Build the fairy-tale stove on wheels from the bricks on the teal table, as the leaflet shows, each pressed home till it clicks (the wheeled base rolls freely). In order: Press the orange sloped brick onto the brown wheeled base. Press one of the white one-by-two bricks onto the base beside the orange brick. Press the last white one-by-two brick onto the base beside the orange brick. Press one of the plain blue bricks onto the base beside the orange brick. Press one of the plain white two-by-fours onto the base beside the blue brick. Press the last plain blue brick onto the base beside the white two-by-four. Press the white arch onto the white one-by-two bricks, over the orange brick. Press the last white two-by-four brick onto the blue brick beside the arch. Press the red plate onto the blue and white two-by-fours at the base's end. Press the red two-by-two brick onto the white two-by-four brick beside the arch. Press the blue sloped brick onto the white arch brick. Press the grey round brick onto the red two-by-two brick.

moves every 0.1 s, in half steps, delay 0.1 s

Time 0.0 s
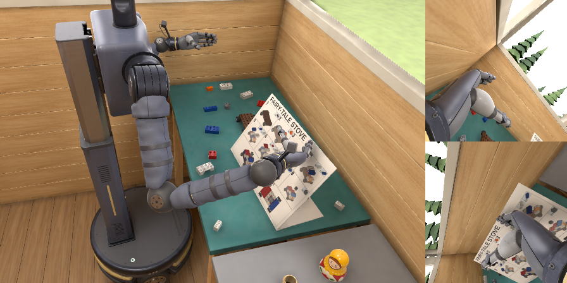C542 R574662442512495599590543491096t515488623i521606624m504606625r487607622l472604602e474691401 L501659600578493438440513421096t515512623i521394624m504394625r487393622l472396602e392698564

hold
R491492495498498500500 L512498498
R478478485492496497500 L533492492501502504500
R461464475487494494500 L557490483505502509500
R448454467479492489500 L576490475507504511500
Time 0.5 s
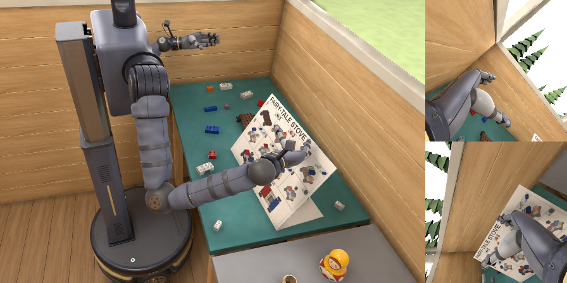C542 R571659440510498599591541491096t515488623i521606624m504606625r487607622l472604602e473690399 L506658598578495438439512422096t515512623i521394624m504394625r487393622l472396602e394698566

R442454462473490489500 L587494465508506513500e567510547
R444460465470488486500 L590498455510506517500e583512533
R452468468470488486500 L586508444514508520500e584512521
R455472470470490486500 L577518435517508524500
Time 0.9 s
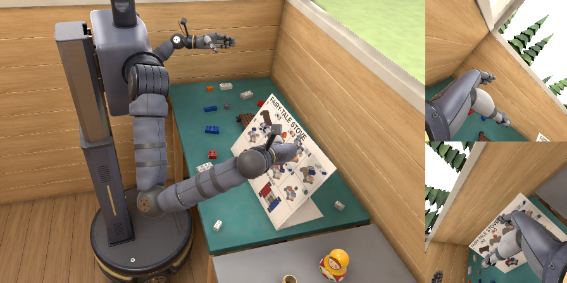C542 R557650431504520598595529490096t515488623i521606624m504606625r487607622l472604602e468683389 L526659588574509434433510427096t515512623i521394624m504394625r487393622l472396602e411700577

R455474472468490486500 L563526431519510527500
R455476474468492486500 L549530432519510525500
R455478476467492488500 L535538432519512525500
R455480474467494488500 L525542431521512525500
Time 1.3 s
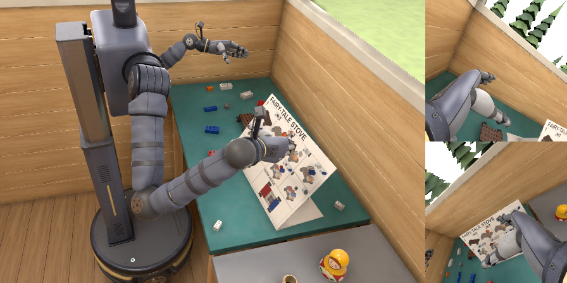C542 R548646426501543590598518490096t515488623i521606624m504606625r487607622l472604602e466678385 L537666573565532431426507433096t515512623i521394624m504394625r487393622l472396602e424701578

R449480469468494486500 L513548431523512525500
R442482466468494486500 L503554430523514525500
R436488464471496488500 L491558428521514523500
R434492463475498491500 L481564427522512521500
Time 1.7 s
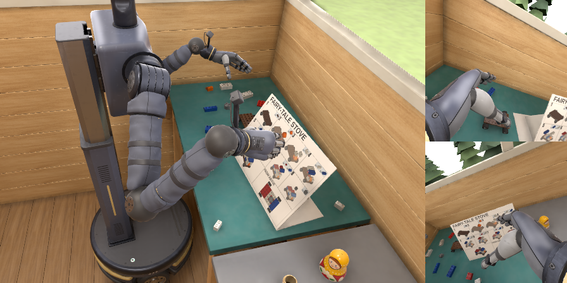C542 R538643419503561579599507491096t515488623i521606624m504606625r487607622l472604602e463676383 L538676560552551432420504441096t515512623i521394624m504394625r487393622l472396602e428701578

R442500466481498494500e465504504 L469568430520512519500
R453508472487498494500e453498502 L460568436516512514500
R468510480492500497500e457498503 L456566446513508512500
R481508490e475502505 L455558454511506509500
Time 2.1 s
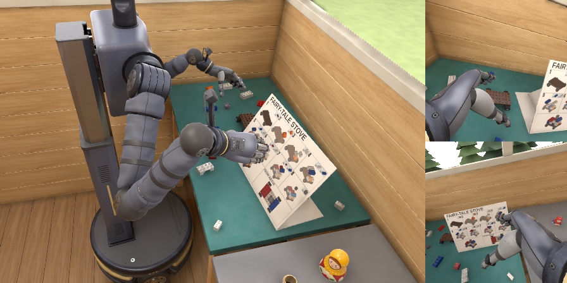C542 R526644412506571571600500491096t515488623i521606624m504606625r487607622l472604602e455677383 L531692546540566436415501448096t515512623i521394624m504394625r487393622l472396602e423702574

R493506495e489504505 L460546465507506507500
R498504500 L469536476505504505500
R500502500 L478526485
L483516490
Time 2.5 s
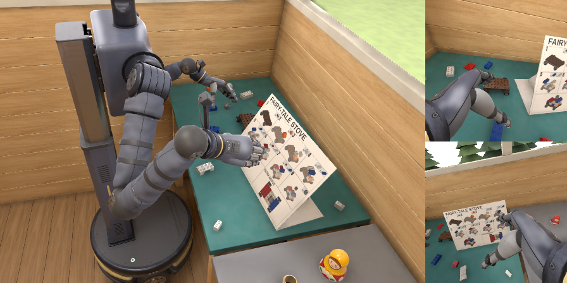C542 R525645411507571570600500491096t515488623i521606624m504606625r487607622l472604602e452677384 L523701539535571439413500450096t515512623i521394624m504394625r487393622l472396602e414703570

L491508495
hold
hold
L500500500
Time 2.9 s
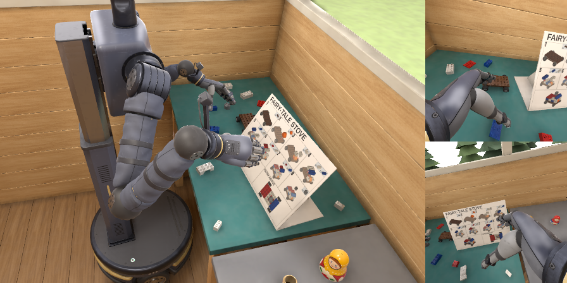C542 R525645411507571570600500491096t515488623i521606624m504606625r487607622l472604602e452677384 L521703538535571439413500450096t515512623i521394624m504394625r487393622l472396602e410703568

B500500503
B500500512
B500500524
R502500502 L500500502 B500500536
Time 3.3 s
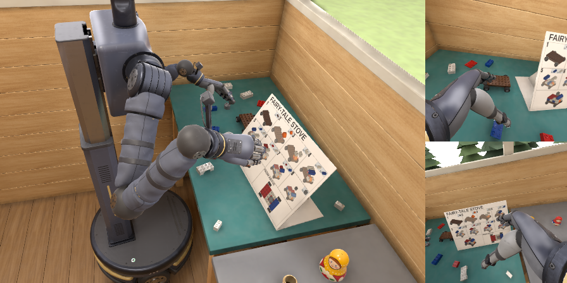C542 R526645413505571570600500493096t515488623i521606624m504606625r487607622l472604602e453677385 L520702540536571439414500448096t515512623i521394624m504394625r487393622l472396602e410703568

R501500504500498500500 B500500547
B500500557
L500500502 B500500564
B500500570
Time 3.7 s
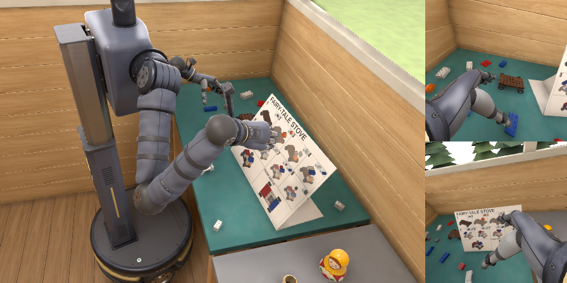C542 R539645432492571570599500511096t515488623i521606624m504606625r487607622l472604602e472677391 L511702556546571446424500435096t515512623i521394624m504394625r487393622l472396602e396703564

R501498503 L499500502 B500500575
B500500579
B500500580
B500500578
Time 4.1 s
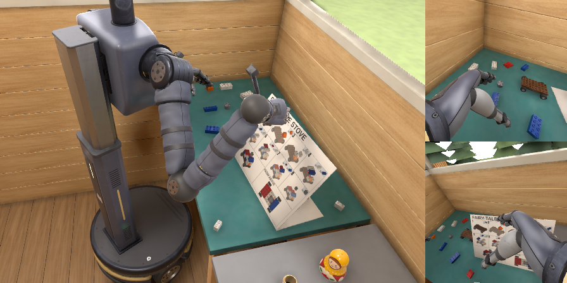C542 R549645455478571567595500530096t515488623i521606624m504606625r487607622l472604602e489677400 L497703571556571457439500421096t515512623i521394624m504394625r487393622l472396602e384703558

B500500575
B500500571
B500500565
B500500557
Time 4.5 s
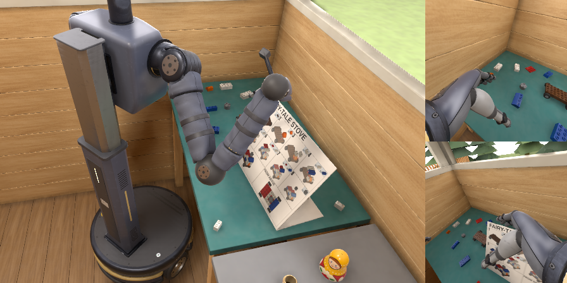C542 R554645483464571561586500550096t515488623i521606624m504606625r487607622l472604602e508677417 L478703585564571470458500409096t515512623i521394624m504394625r487393622l472396602e371703547

R500500497 B500500548
B500500537
L501500499 B500500526
B500500514
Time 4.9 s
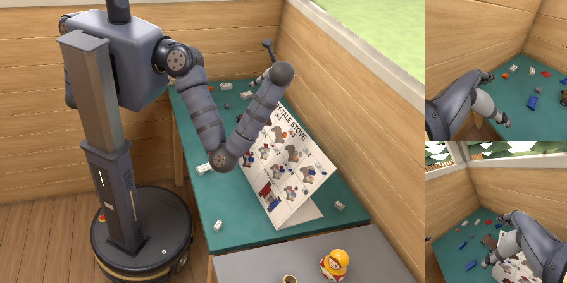C542 R554645500457571556579500561096t515488623i521606624m504606625r487607622l472604602e519677430 L465703591568571479470500405096t515512623i521394624m504394625r487393622l472396602e363703538

R500500497 L502500499 B497500504
B486500499
B471500498
B458500499
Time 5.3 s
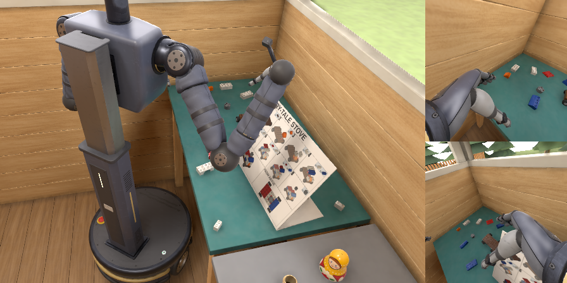C542 R553645499456571555578501562096t515488623i521606624m504606625r487607622l472604602e519677430 L463703589568571479471499404096t515512623i521394624m504394625r487393622l472396602e362703535

B448500499
B441500499
B439500499
B442500499
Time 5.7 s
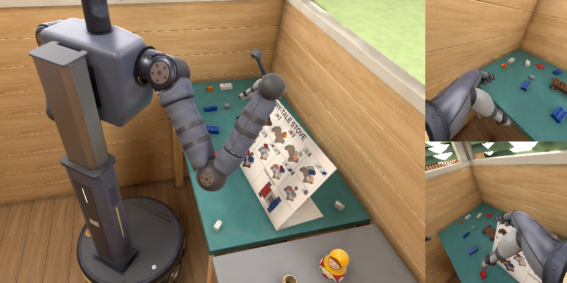C542 R542645477456571555578500562096t515488623i521606624m504606625r487607622l472604602e509677411 L452703568568571479471500404096t515512623i521394624m504394625r487393622l472396602e352703516

B449500500
B459500500
B473500500
B488500499
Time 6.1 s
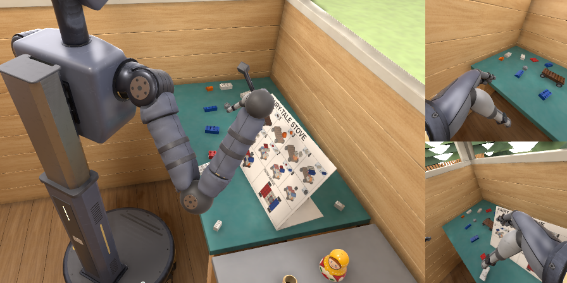C542 R532645457456571556578500562096t515488623i521606624m504606625r487607622l472604602e498677389 L442702548568571480471500404096t515512623i521394624m504394625r487393622l472396602e341703494

B498500496
B501500488
B501500477
R498500494500502500500 L499498496 B500500467
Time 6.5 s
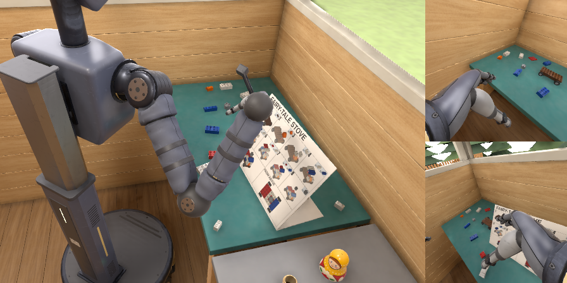C542 R533645456457571556580500560096t515488623i521606624m504606625r487607622l472604602e497677387 L445703548567571478469499405096t515512623i521394624m504394625r487393622l472396602e342703495

L500498494 B500500459
R500500497 B500500451
B500500443
R500500500 L501500501 B500500436
